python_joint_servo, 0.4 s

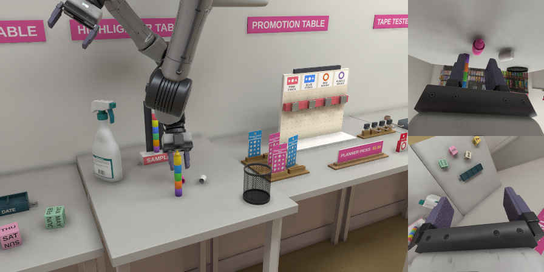R joints 24 -10 -34 114 16 -96 119, 465 96 472, 43 54 -72, 82 10 56, 94. L joints 18 10 -92 79 26 -104 12, 163 70 56, -17 55 -82, -95 -30 0, 38. Torso joints 667. Base. Camera 15 1111 536, 6 -94 -34, -100 -6 0
right.servo_j([0.417, -0.172, -0.602, 1.994, 0.273, -1.673, 2.078])
right.gripper.move(0.094)
left.servo_j([0.317, 0.173, -1.602, 1.374, 0.460, -1.808, 0.209])
left.gripper.move(0.038)
torso.move(0.667)
base.move(0.000, 0.000, 0.000)

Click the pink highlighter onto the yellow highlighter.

left.servo_j([0.302, 0.173, -1.609, 1.308, 0.444, -1.742, 0.193])
